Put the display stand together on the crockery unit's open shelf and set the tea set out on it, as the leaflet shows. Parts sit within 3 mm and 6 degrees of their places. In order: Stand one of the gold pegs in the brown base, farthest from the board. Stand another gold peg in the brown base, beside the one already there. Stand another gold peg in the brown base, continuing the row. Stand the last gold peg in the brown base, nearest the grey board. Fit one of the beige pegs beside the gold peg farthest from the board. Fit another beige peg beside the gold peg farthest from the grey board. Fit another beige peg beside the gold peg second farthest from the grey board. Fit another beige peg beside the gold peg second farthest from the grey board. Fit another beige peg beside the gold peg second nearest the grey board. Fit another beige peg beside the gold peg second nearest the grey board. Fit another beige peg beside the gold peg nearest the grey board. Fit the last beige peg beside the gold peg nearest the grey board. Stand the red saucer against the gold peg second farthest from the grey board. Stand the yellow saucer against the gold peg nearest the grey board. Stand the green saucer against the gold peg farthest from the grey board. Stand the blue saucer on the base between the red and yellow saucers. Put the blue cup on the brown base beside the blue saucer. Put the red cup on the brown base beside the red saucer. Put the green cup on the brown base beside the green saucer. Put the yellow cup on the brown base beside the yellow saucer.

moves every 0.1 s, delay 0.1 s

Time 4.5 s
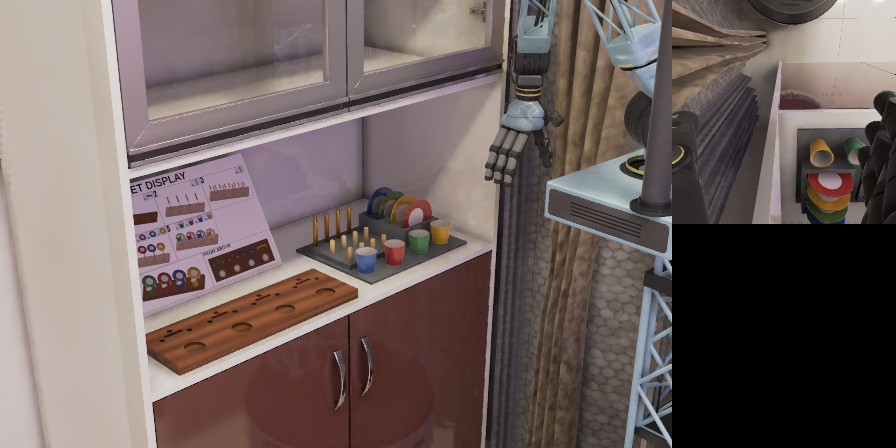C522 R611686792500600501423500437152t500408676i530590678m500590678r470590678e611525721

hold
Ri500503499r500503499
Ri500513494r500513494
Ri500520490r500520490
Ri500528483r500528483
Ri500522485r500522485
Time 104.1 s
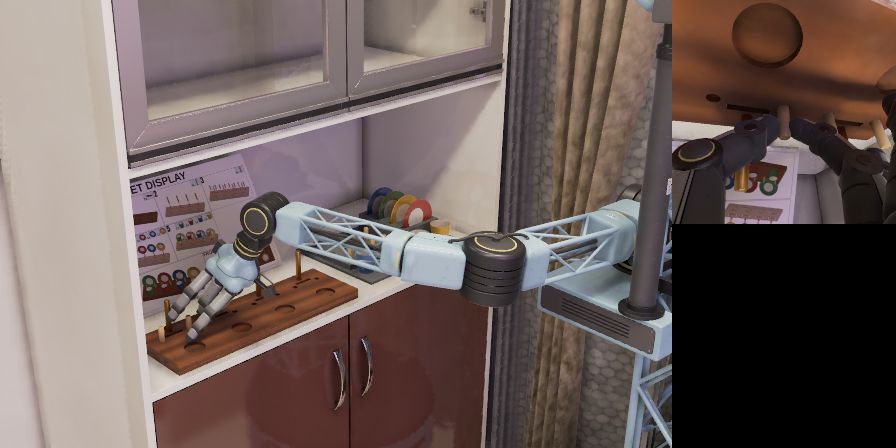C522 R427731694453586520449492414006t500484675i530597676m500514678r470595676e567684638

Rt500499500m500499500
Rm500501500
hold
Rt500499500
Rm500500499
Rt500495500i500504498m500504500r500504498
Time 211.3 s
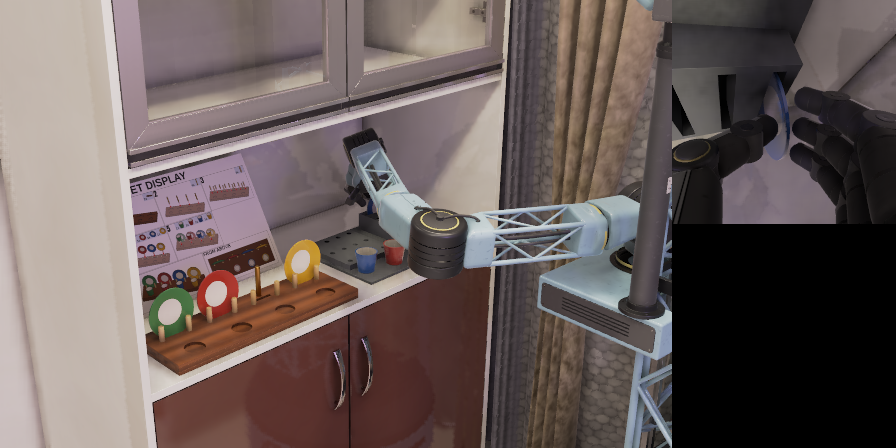C522 R520720836512571569419467549011t500482676i530517678m500517678r470517678e546689679

Rt500504500i500495500m500495500r500495500
Rt500505500i500495500m500495500r500496500
Rt500505500i500495500m500495500r500496500
Rt500505500i500495500m500495500r500496500
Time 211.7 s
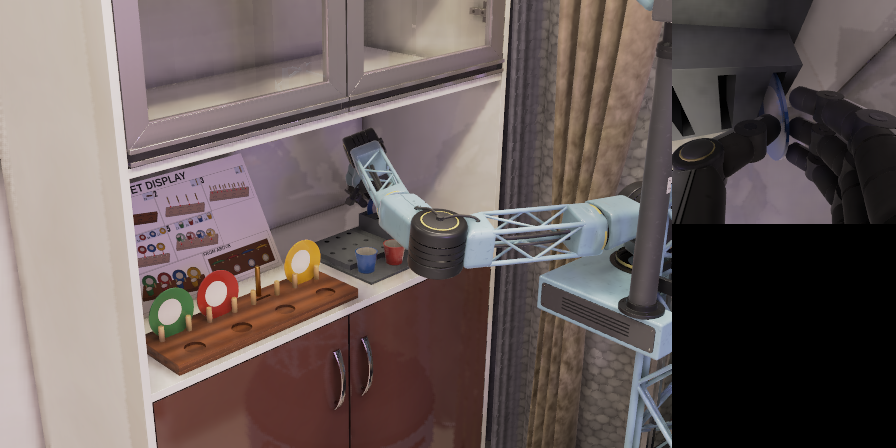C522 R520720836512571569419467549003t500486676i530512678m500512678r470512678e546689679

Rt500499500i500496500m500499500r500496500
Rt500503499i500499500m500497499r500499500
Rt500511495i500496498m500493497r500496498
Rt500520490i500492495m500489495r500493496
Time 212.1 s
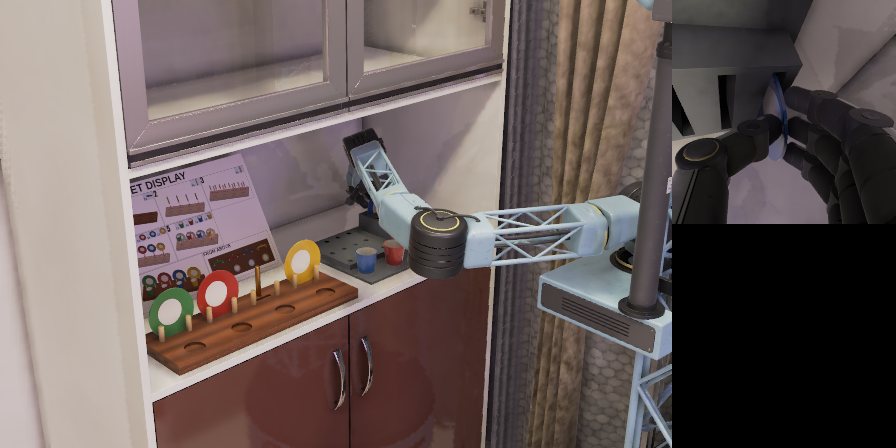C522 R520720836512571569419467549001t500487676i530508678m500511679r470509678e546689679

Rt500521489i500490495m500488495r500491496
Rt500521490m500487495r500491496
Rt500520490
hold
hold
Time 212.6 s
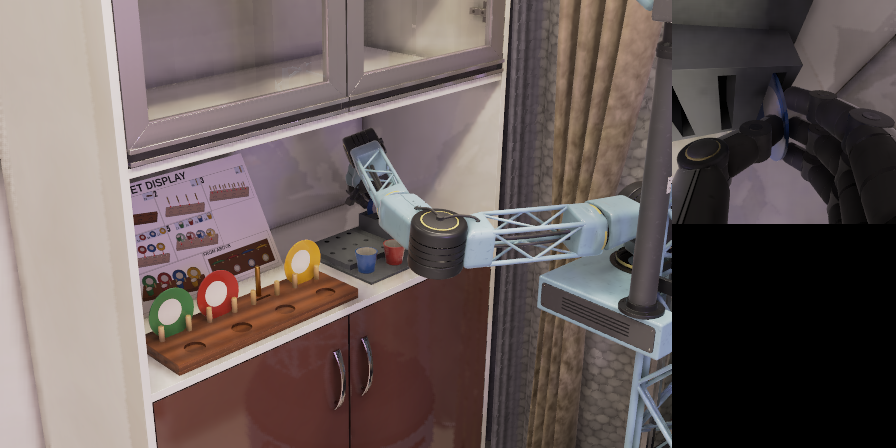C522 R520720836512571569419467549000t500490675i530507677m500511678r470508677e546689679

R500493500
R500487500
R500483500
R500482500e500493501
R501481501e500492502
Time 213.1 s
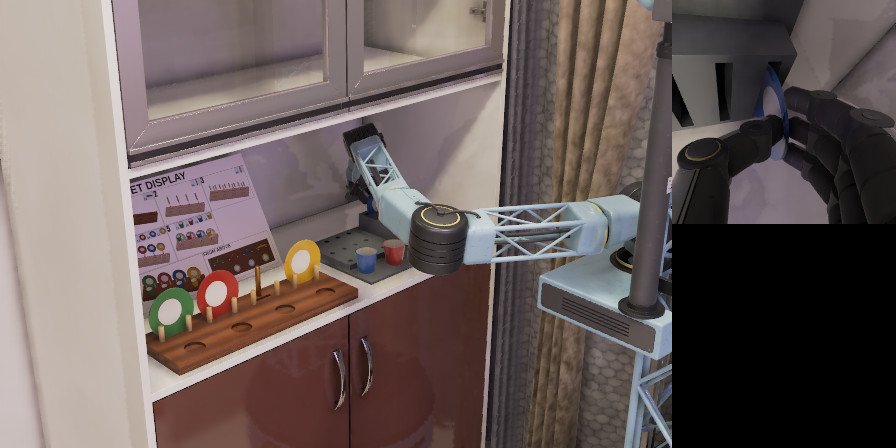C522 R519715836512571569419467549000t500490675i530507677m500511678r470508677e546685680

R501482500e500491502
R499484497e501491499
R497486491e502495494
R493490479e504501486
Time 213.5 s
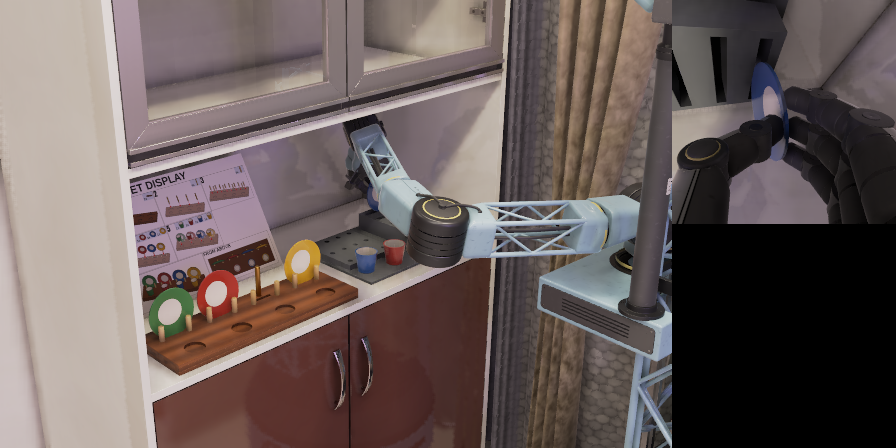C522 R519708835512571569419467549000t500490675i530507677m500511678r470508677e547682679

R489493467e507503477
R485497455e511508467
R483497449501500500500e513510464
R482498446i500492497m500486494e515510463
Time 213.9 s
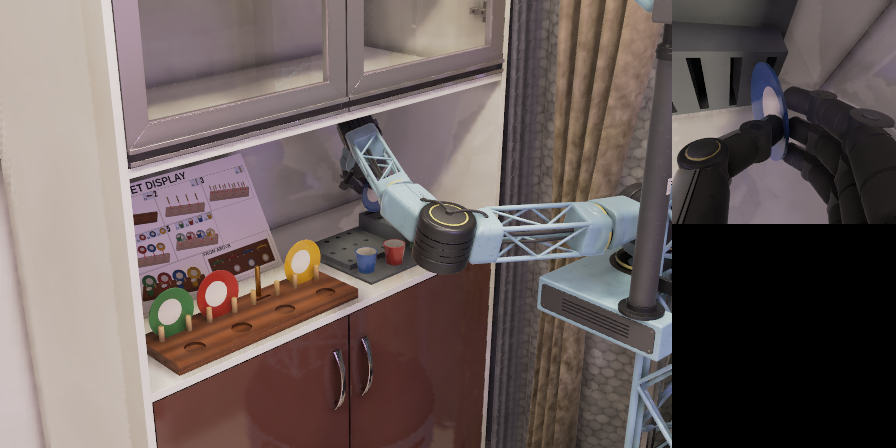C522 R514706820512571569419466549000t500490675i530507677m500511678r470508677e551684666

R482499446e515510466
R482499446500500500500e515510469
R481499446e516508470
R481500445500500500500e515509473
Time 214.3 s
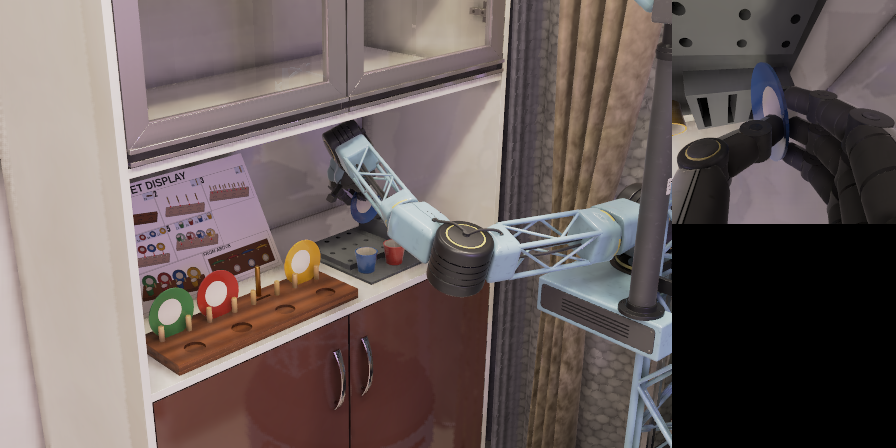C522 R505705794511570570419465548000t500490675i530507677m500511678r470508677e558689652

R481499446e516508473
R481499446500500500500e516505475
R481500446e516506477
R481497446500500501500e515503479
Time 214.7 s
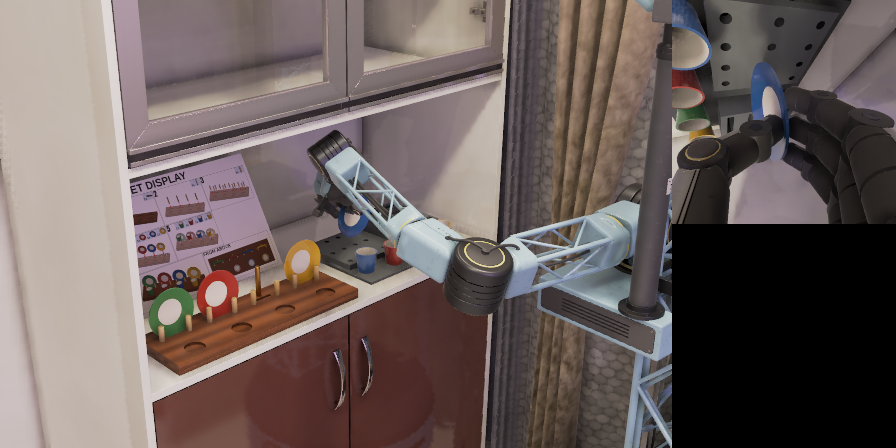C522 R498705774511570571419465548000t500490675i530507677m500511678r470508677e565692641

R483496446e514503482
R481495447e512502485
R477497448e508500490
R471500451499500501500e504497495
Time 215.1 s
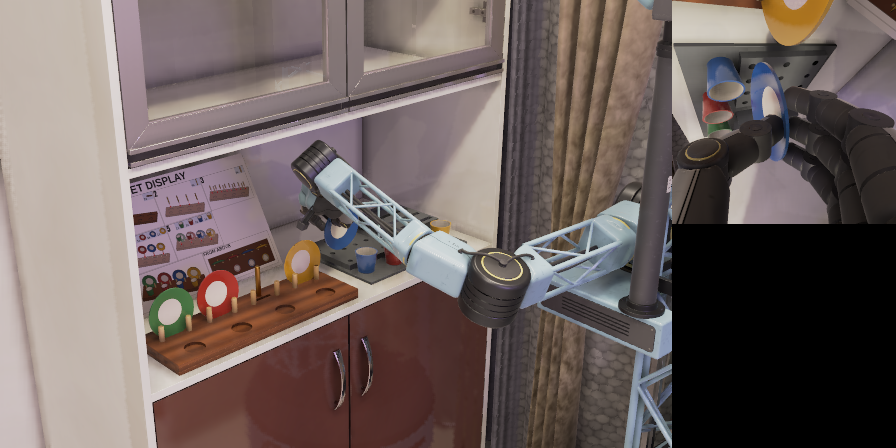C522 R489704748511570571420464548000t500490675i530507677m500511678r470508677e570693634

R465498455e497492503
R461499460498500501500e490490511
R456501464
R453501468498500501500e482486525
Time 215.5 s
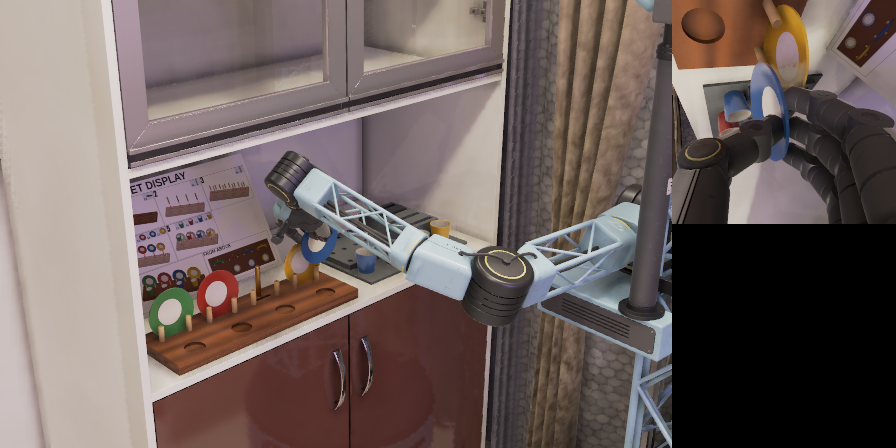C522 R475703731510571570420464548000t500490675i530507677m500511678r470508677e567690638

R453502471497500502500e477486532
R455505476
R460505481497500501500
R469505487
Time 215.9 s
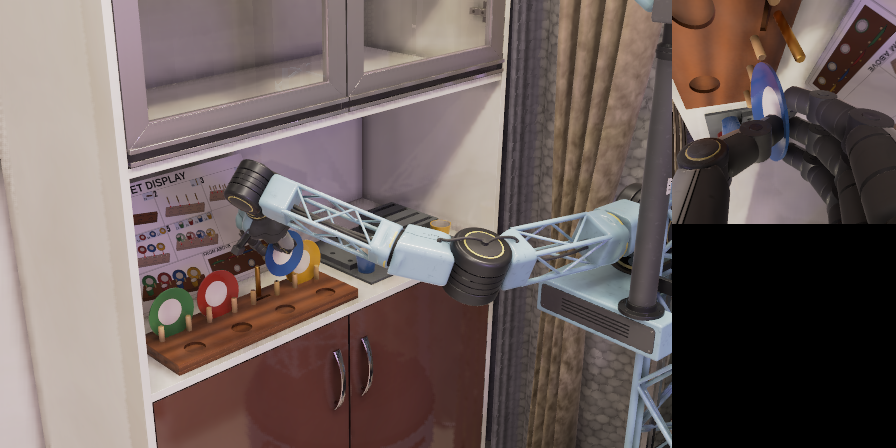C522 R456705719510572569421464549000t500490675i530507677m500511678r470508677e558684652

R478505494
R488504499
hold
hold
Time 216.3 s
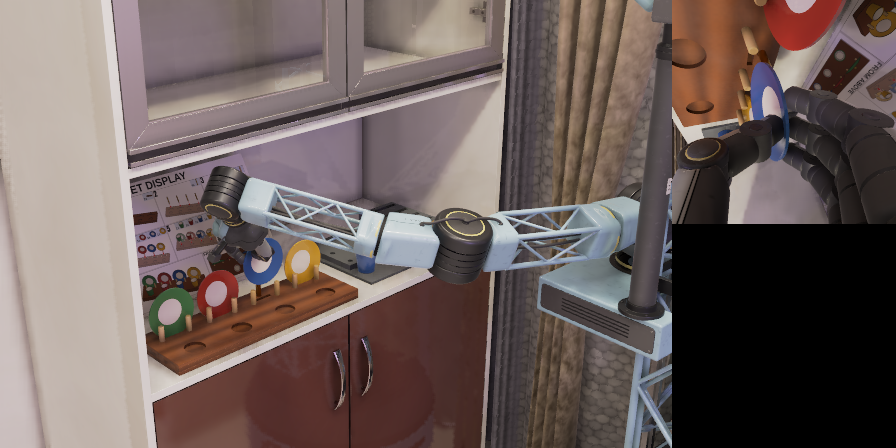C522 R448707716510573568421464550000t500490675i530507677m500511678r470508677e554681660

R500499500499500501500
hold
hold
R500502501501499501500
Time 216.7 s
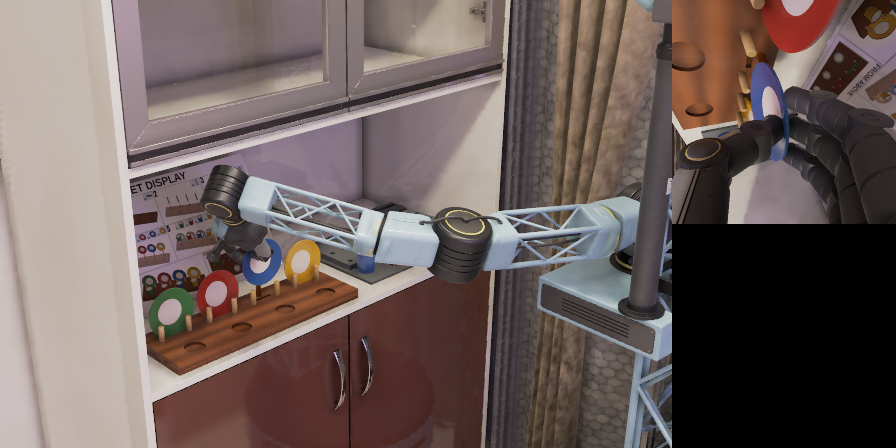C522 R448707717509574567422464550000t500490675i530507677m500511678r470508677e554681660

R500504500
R500506500502499501500
R500505501502499501500t500519490m500485493
R501505500
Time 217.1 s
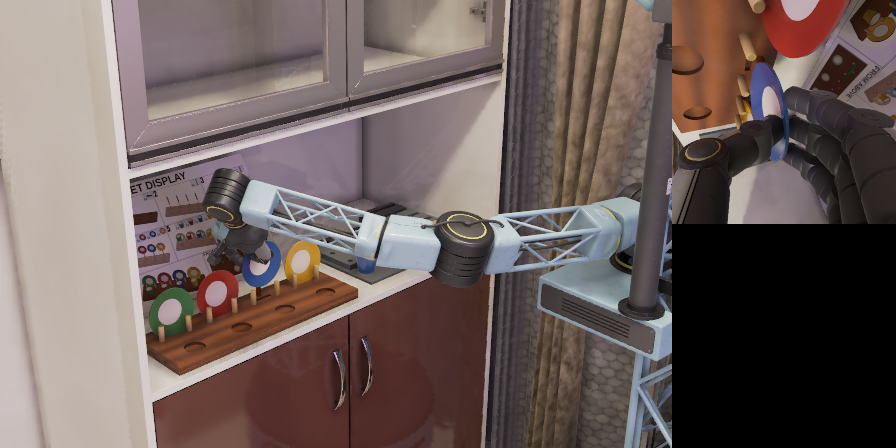C522 R448709717507572569421462549000t500490675i530507677m500511678r470508677e555684657

R501505499e500507498
R501506500
R500506501
R500504500
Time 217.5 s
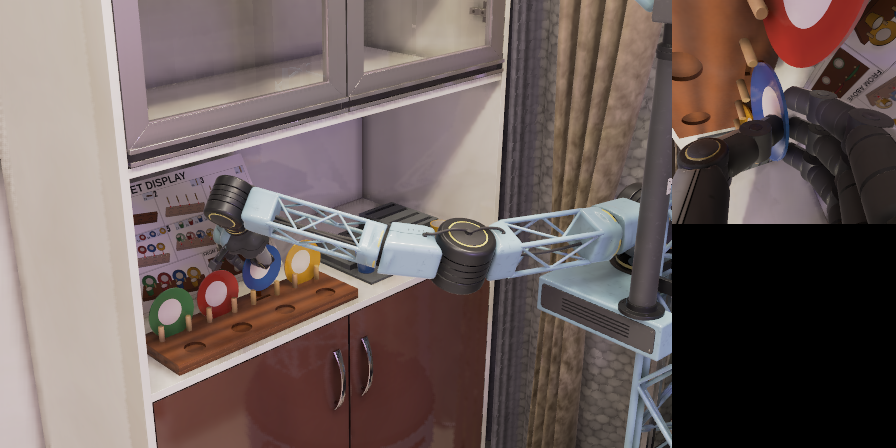C522 R448711717507572569421461548000t500489675i530507677m500510678r470508677e556686656

R501504500
R501505500
R500505500
R500505501
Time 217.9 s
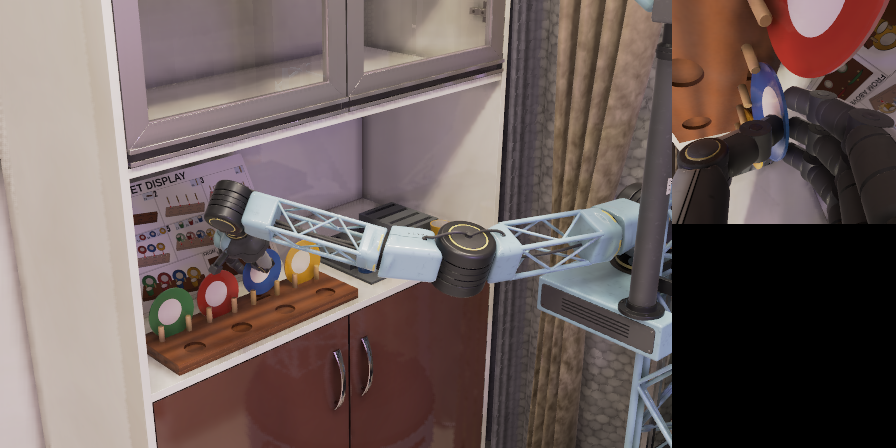C522 R448713716507572569421461548000t500489675i530507677m500510678r470508677e556687656

R500506501
R501506500
R501505499
R501505499
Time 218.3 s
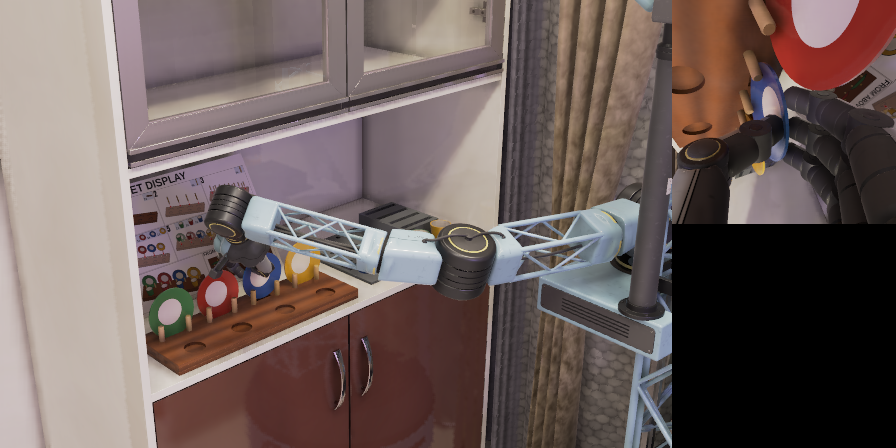C522 R448716717507572569421461548000t500489675i530507677m500510678r470508677e556689655

R501504500
hold
R500499500
hold
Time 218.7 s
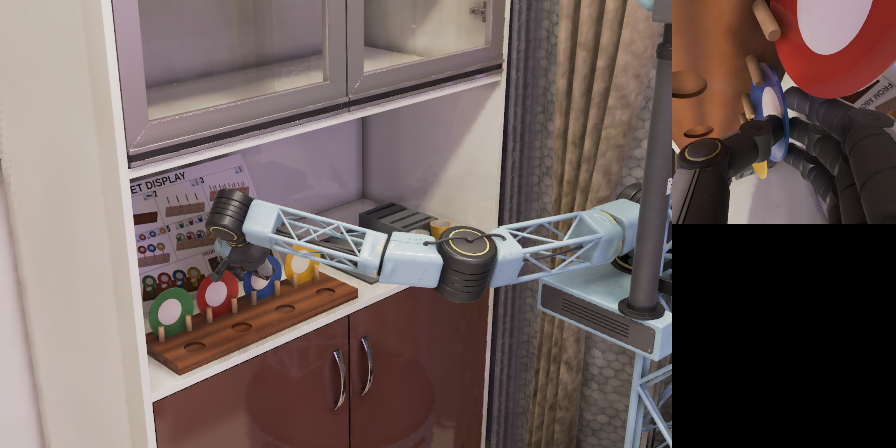C522 R448717716507572569421461548000t500490675i530507677m500510678r470508677e556689655

hold
hold
hold
hold
Rt500514493i500494498m500488495r500493497
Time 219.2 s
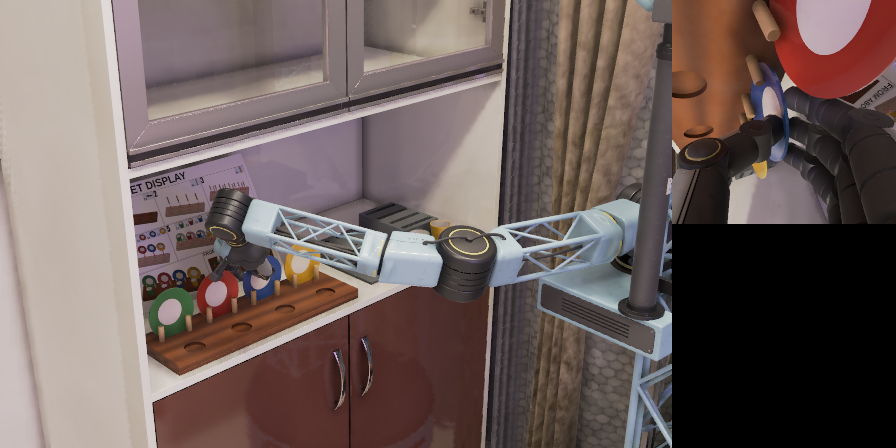C522 R448717716507572569421461548000t500490675i530507677m500510678r470508677e556689655

R500500501t500505498i500498499m500496498r500498499
Rt500499500i500501500m500501500r500501500
hold
Rt500499500i500501500m500501500r500501500
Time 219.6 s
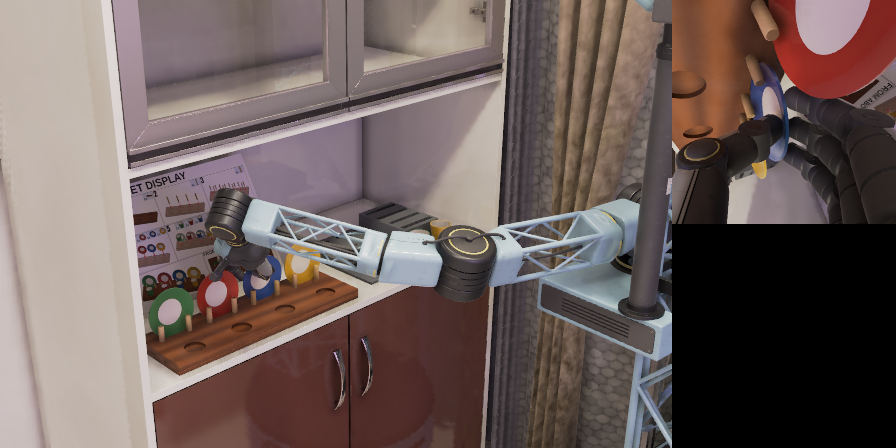C522 R448717717507572569421461548001t500488676i530509678m500512678r470510677e556689655

Ri500501500r500501500
Rt500497500i500503500m500503500r500503500
Rt500493500i500508500m500506500r500507500
Rt500490499i500510500m500508499r500509500
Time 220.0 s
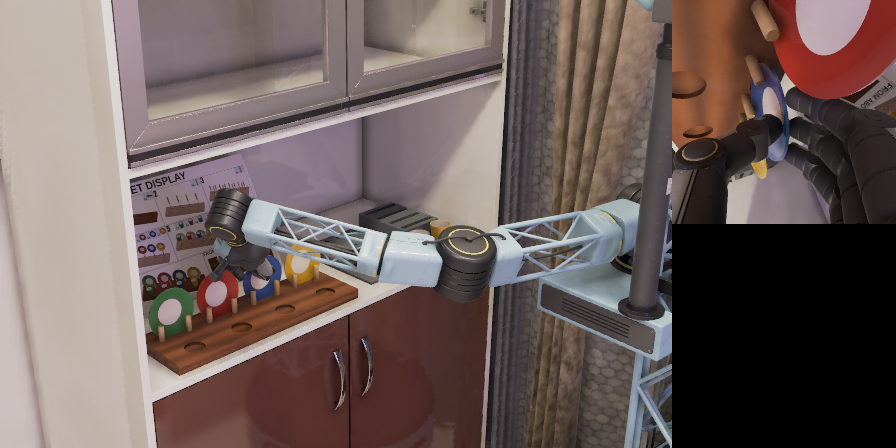C522 R448717717507572569421461548006t500485676i530512678m500515678r470513677e556689655

Rt500492500
Rm500503500
Rr500502501
R501499499i500501500
R500495495
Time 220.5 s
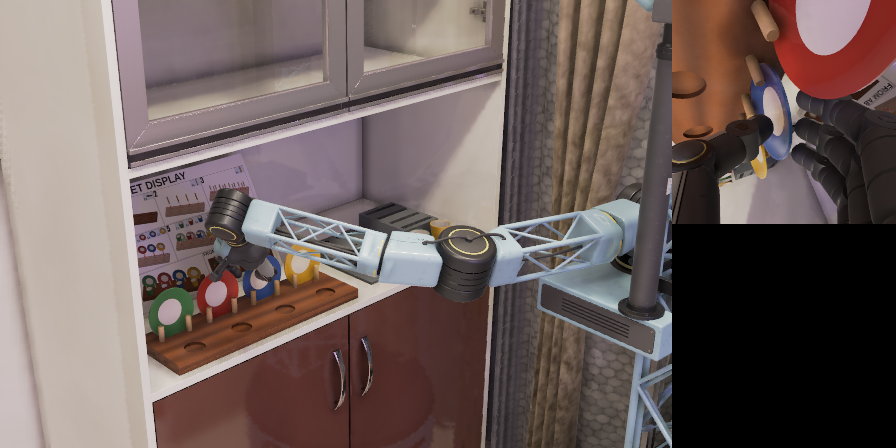C522 R448717717507572569421461548020t500477676i530520678m500521678r470520678e556689655

R499490491
R499487490
R501486490
R507487493
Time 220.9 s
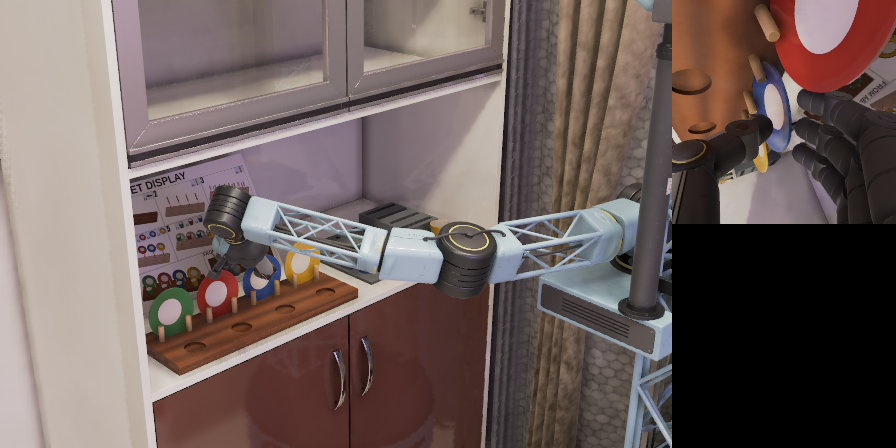C522 R447713713507572569421461548020t500477676i530520678m500520678r470520678e556685655

R516488498500500499500
R525490505499500498500
R532491509499500497500t500498500i500502500m500502500r500502500e517505472
R539492514499500496500t500495500i500506500m500505500r500506500e519509471
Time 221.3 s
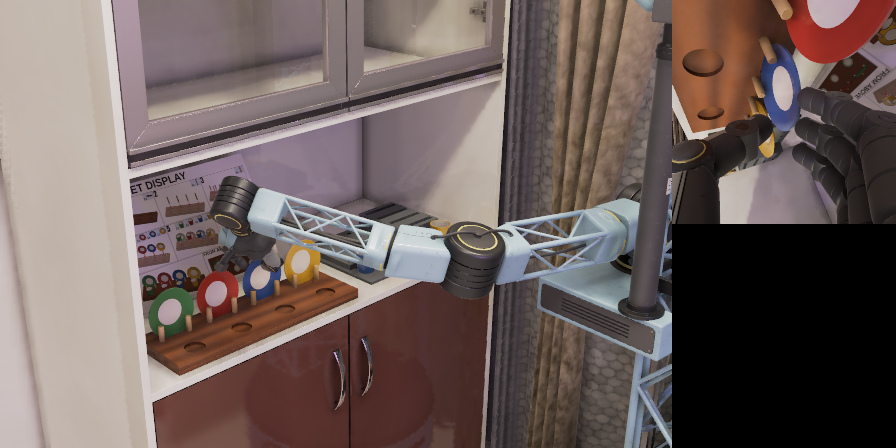C522 R455709713508573568421463548020t500477676i530520678m500521678r470520678e562685646

R545493517498499494500t500491500i500509500m500509500r500509500e520506471
R549495521497499493500t500489500i500511500m500511500r500511500e519502474
R550498526496499492500t500488500i500512500m500512500r500511500e515499480
R547504532495499491500t500488500i500512500m500512500r500512500e511497487
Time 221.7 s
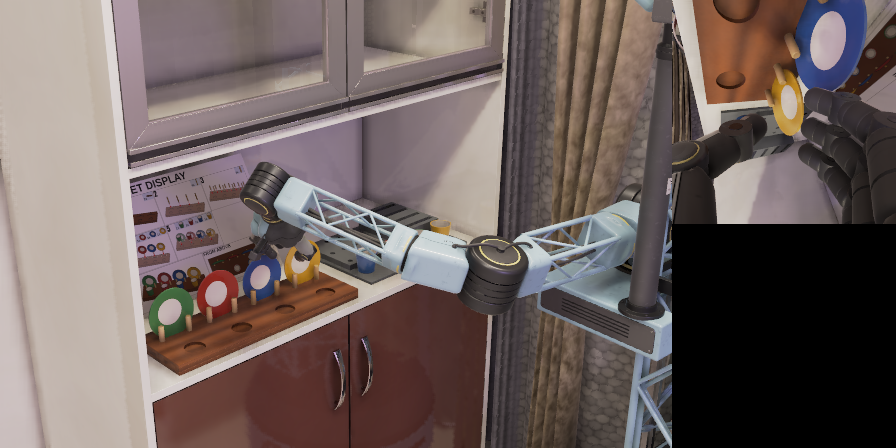C522 R474706721512575565417471548038t500468676i530530678m500530678r470530678e570687634

R544507538494499490500t500489500i500511500m500511500r500511500e505496495
R542508540494499492500t500492500e502495498
R541507541493498494500e500492500
R539507541492496496500e500488501
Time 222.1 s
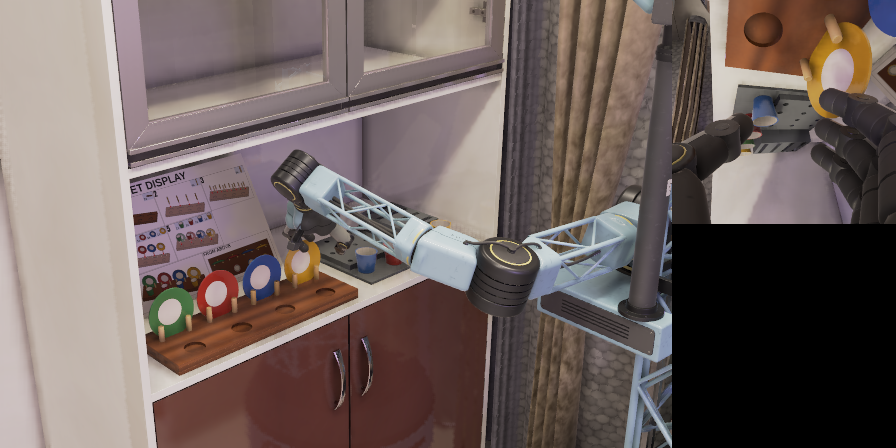C522 R492709736519579558413486548061t500457676i530542678m500542678r470542678e572684632

R535509541491495497500e497484505
R530511541488493499500e494477510
R526512542487492500500
R521515538487491501500
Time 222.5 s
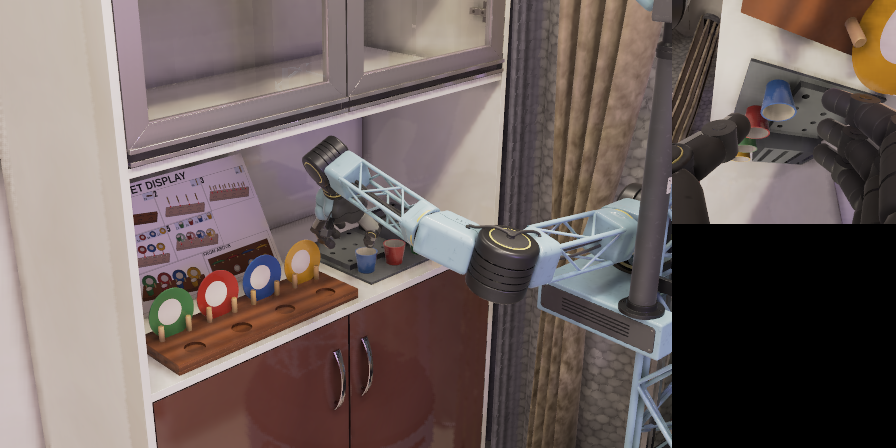C522 R506714753517587547409495541063t500456676i530542678m500542678r470542678e570674636

R515515532488492502500e490471521
R510513523491494501500e491482518
R506512515494496501500e493491513
R503507506
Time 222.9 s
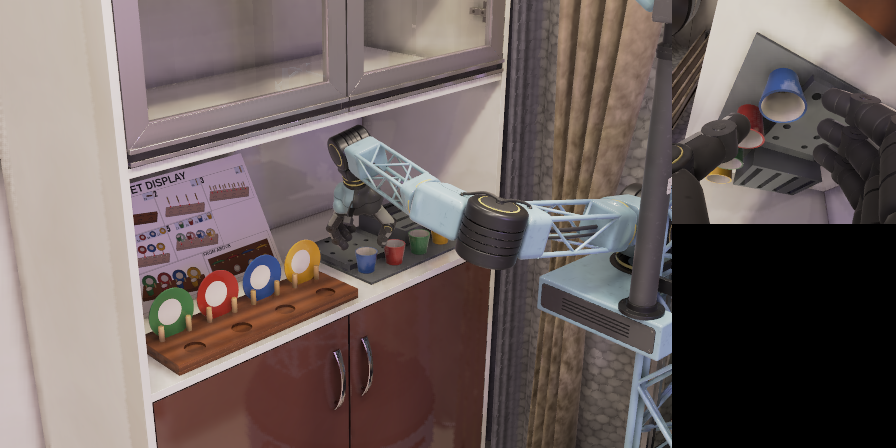C522 R512720765511593534405500532063t500456676i530542678m500542678r470542678e566666644

hold
R501499500500500500500
R500500500
R500501501
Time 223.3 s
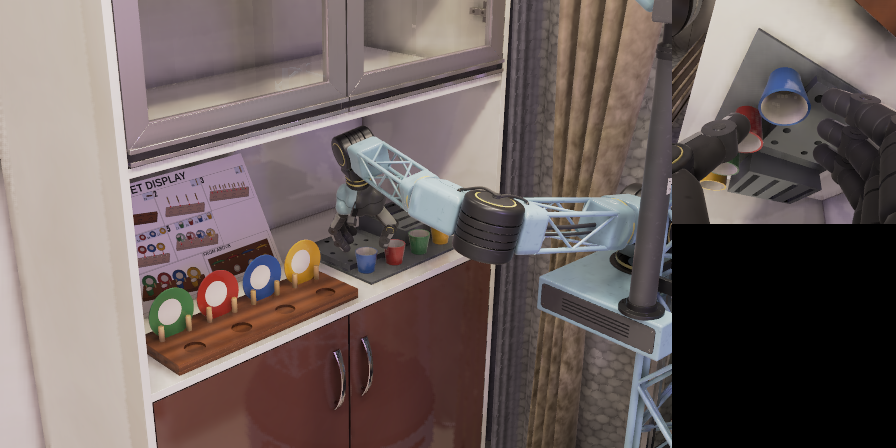C522 R512722765510594533405500531063t500456676i530542678m500542678r470542678e566665644

R500508501
R501515501
R501519500
R500519500t500502500i500499500m500498500r500498500e498512499
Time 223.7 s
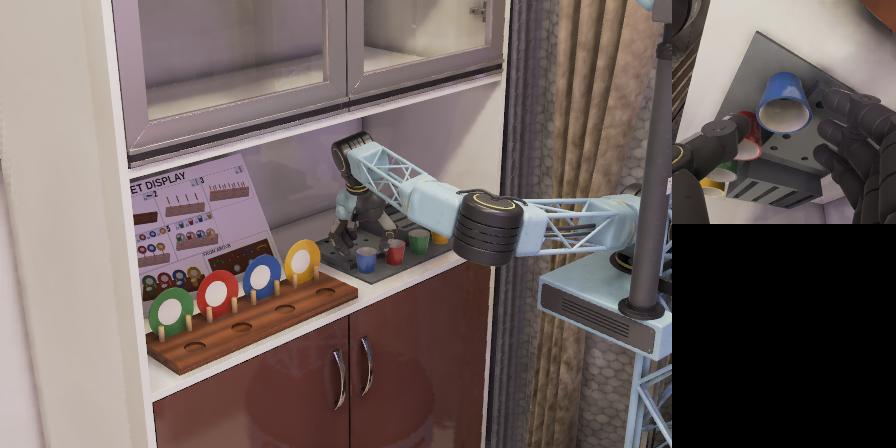C522 R513728765510594533405500531063t500456676i530542678m500542678r470542678e565667644

R500516500m500499500
R500512501t500506499i500497500m500497499r500496499
R500505500t500501500i500500501m500499500r500499500
Ri500499500m500499500
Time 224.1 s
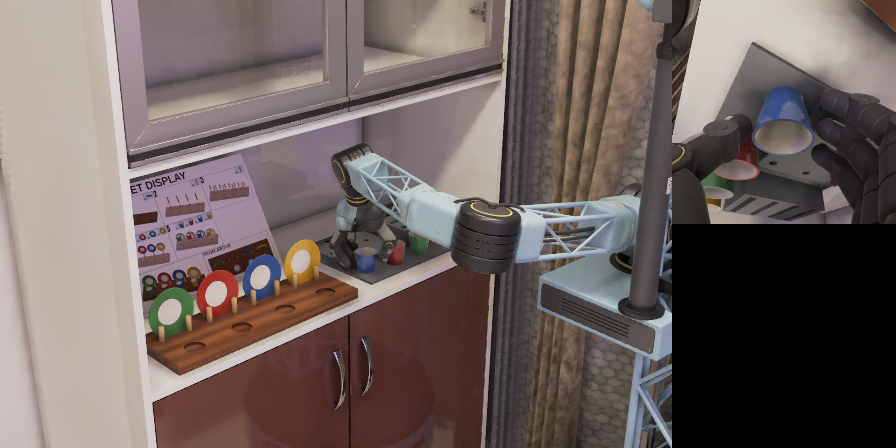C522 R512732766510594533405500531058t500459675i530541678m500540678r470540678e565670644

hold
Rt500503500i500496500m500497500r500496500
R501500500t500505500i500493500m500495500r500495500
Ri500495500m500495500r500495500
Rt500505500i500495500m500495500r500494500
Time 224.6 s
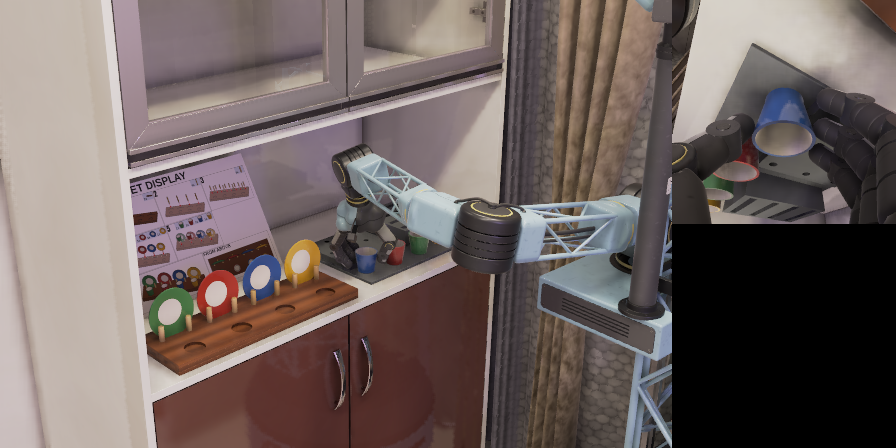C522 R513732766510594533405500531052t500462676i530536678m500537678r470536678e565670643

Rt500505500i500495500m500495500r500494500
Rt500505500m500495500
Rt500503499i500499499m500498499r500499499
Rt500507498i500498499m500496499r500498499
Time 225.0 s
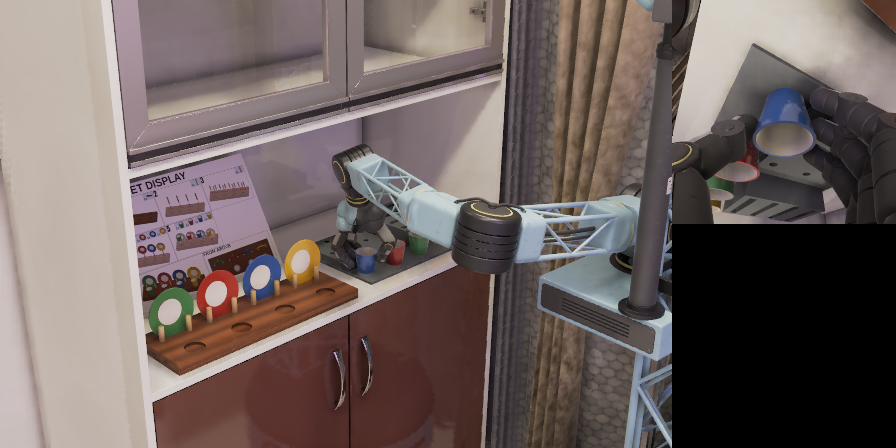C522 R513732766510594533405499531046t500465676i530531678m500534678r470531678e565670643

Rt500510497i500497499m500494498r500497498
Rr500497499
Rt500510498i500496499m500490498r500496499
Ri500497500m500489498r500497500
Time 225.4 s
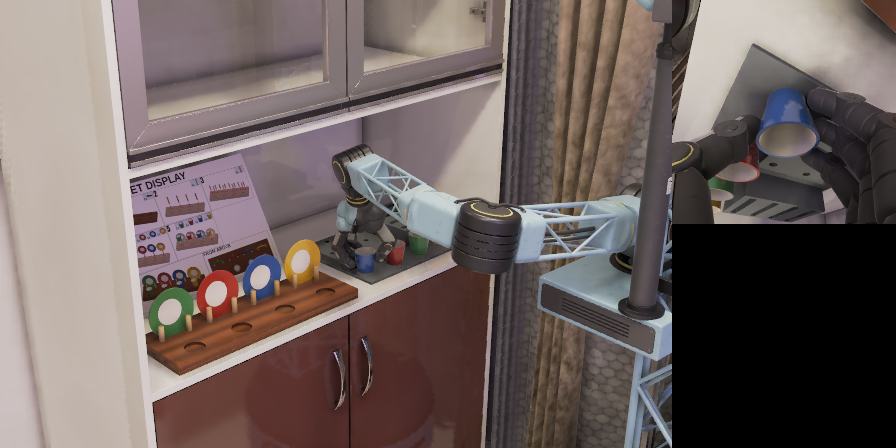C522 R513732766510594533405500531044t500468675i530527677m500536678r470527677e565670643

Rm500488498
Ri500498500m500487498r500498500
Rr500498500
R500496500t500507499m500490498
R500490500t500506499i500501500r500499500
R499485496t500505499m500491498r500501500
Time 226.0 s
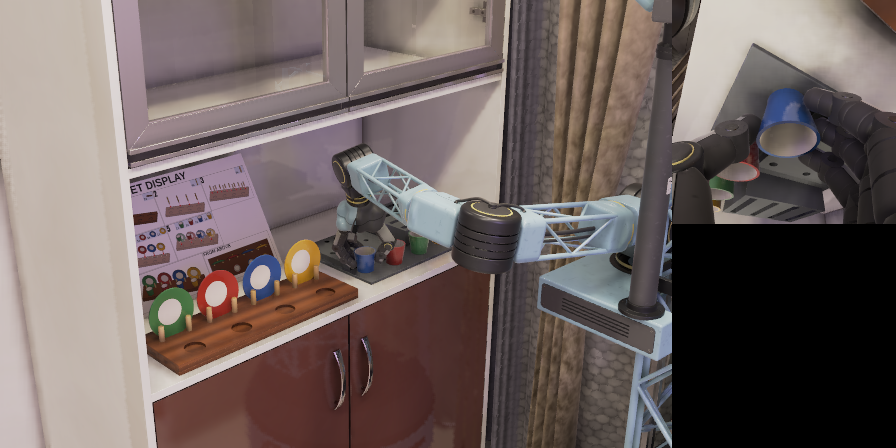C522 R512731766510594533405500531045t500468675i530526677m500536678r470526677e565669644

R497481490500499499500t500504500i500502501m500492499e505493495
R492480479500498499500t500503500r500502501e508494491
R487480468t500503500i500502501e511497486
R482484459500498499500t500503499m500493499e513497484
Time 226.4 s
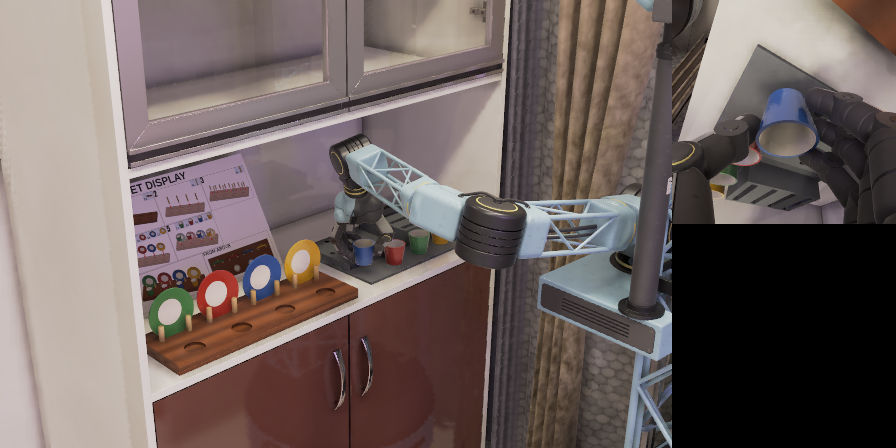C522 R510723759510594533404500529045t500467676i530528678m500536679r470527677e568666640

R476489456499498498500t500502499i500502500m500494499r500501500e511500486
R472494456t500501499r500502500e508501490
R470497459499499499500m500495499e504504494
R469499460499498499500t500503499m500493499r500501500e503503496
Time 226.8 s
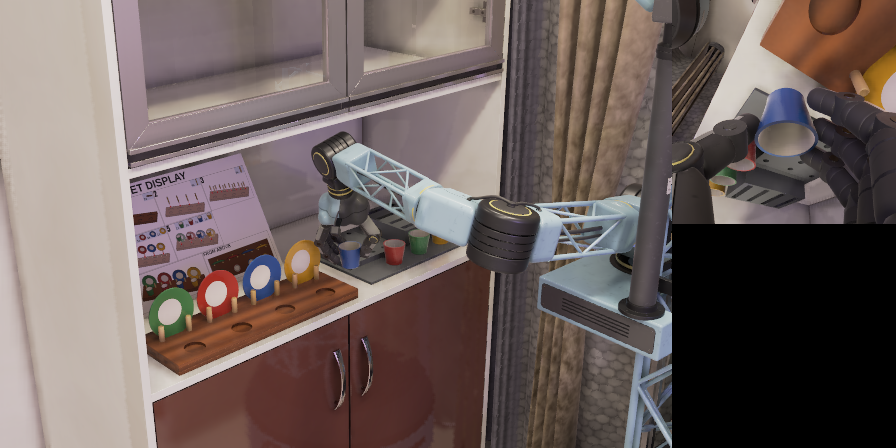C522 R500719741511594533404502527046t500466676i530530678m500535679r470529678e572667635

R468499462499497500500t500507499i500498500m500492499r500498500e501503498
R467499464500497501500t500510498i500496499m500491498r500496499e499502500
R467499466500497501500t500511498m500491498e498502502
R466500467500496501500t500509498e496502504
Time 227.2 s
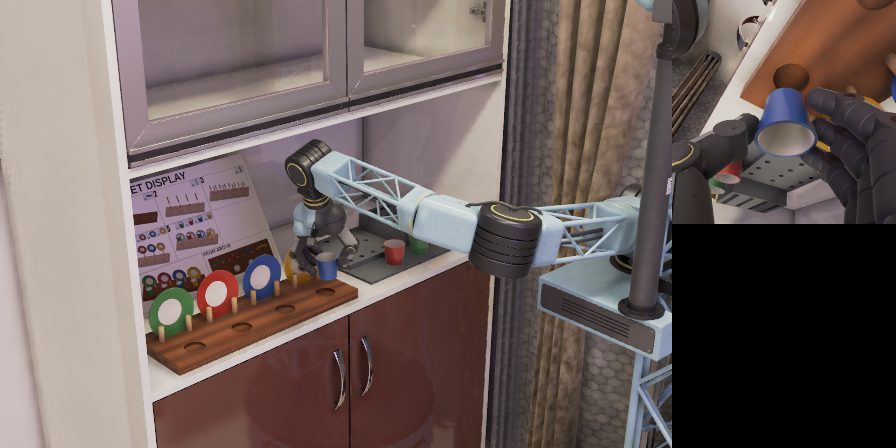C522 R486719725511594534403503523045t500467676i530527677m500535679r470527677e572669635

R465502467499495501500t500506499i500500501m500491498e495503506
R466506469499495502500t500503499i500502500m500492498r500501500e493504507
R469512474499495502500t500502500i500502501m500493499r500502501e494507506
R477515481499496502500t500501500e495508504
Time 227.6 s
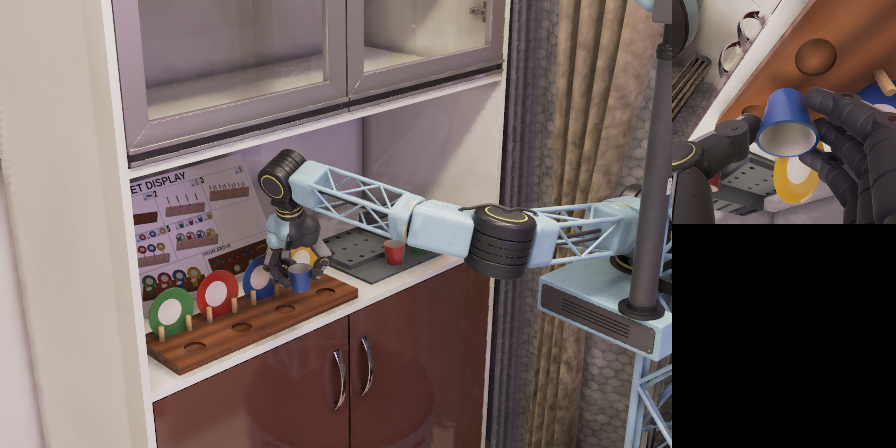C522 R471720711508594534401502517045t500467676i530527677m500536679r470526677e569671638

R486515489499497502500i500502501
R494512495m500494499r500501500
R498506499t500502499m500495499r500501500
hold
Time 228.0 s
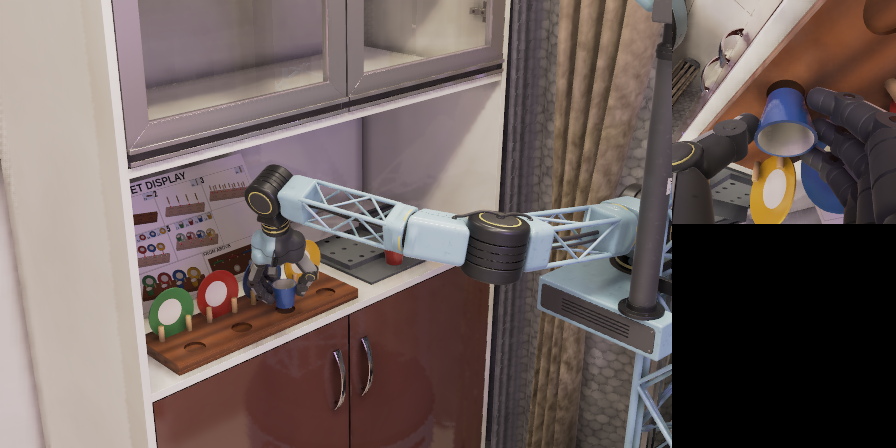C522 R466726707505594534401500514046t500466676i530529678m500535679r470528678e568673638

Ri500501500r500501500
Rm500494499
R501500500501500501500t500505499i500499500m500493499r500499500
R502502501502500502500t500506498i500498499m500492498
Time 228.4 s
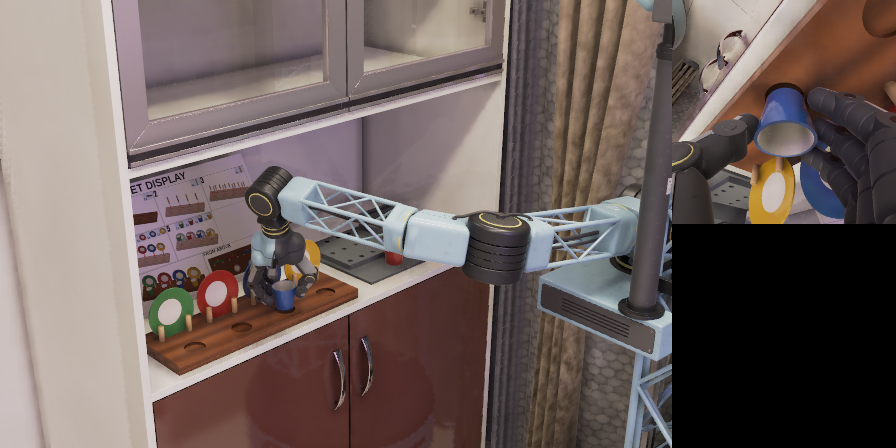C522 R466726707505594534401500514046t500465676i530530678m500535679r470529678e569673638

R503504501t500507498r500498499
R502505501
R501505501t500506499r500499500
R500505500
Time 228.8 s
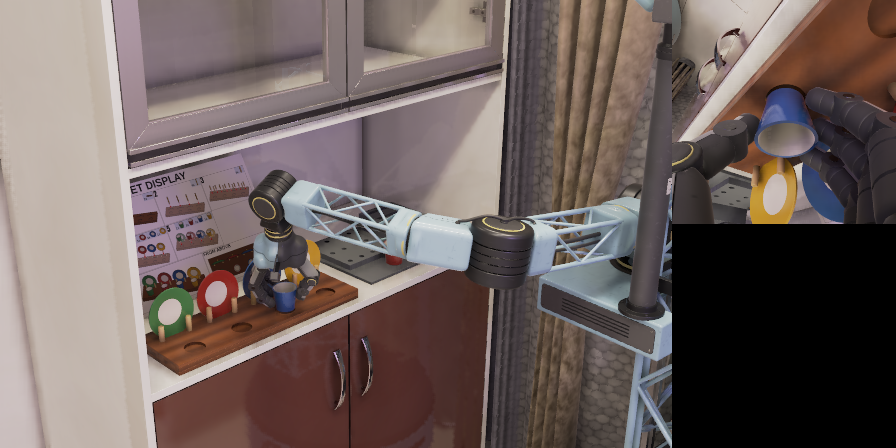C522 R466728707503594535401498514045t500466676i530528677m500535679r470527677e570675636

R500505500t500506499i500499500m500491498r500499500
R500504501m500492499
Rt500505499m500493499
Ri500501500r500501500
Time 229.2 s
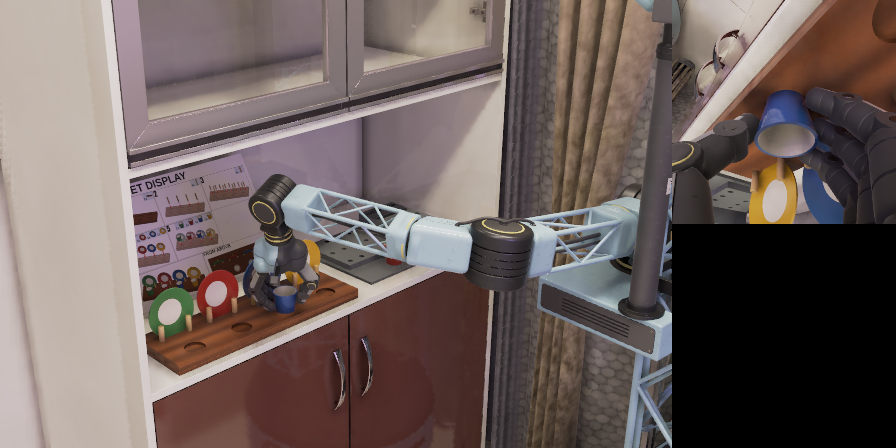C522 R466730707503594535401498514045t500466676i530528677m500535678r470527677e570675636

Rt500504499
Rm500494498
Rt500502500m500497500
Rt500499500i500499500m500500501r500499500
Ri500499500m500501500r500500499
Rt500499500i500501500r500501500
Rt500499500m500501499r500502500
Rt500498500i500503500m500502500r500503501
Rt500494500i500507500m500506500r500507500
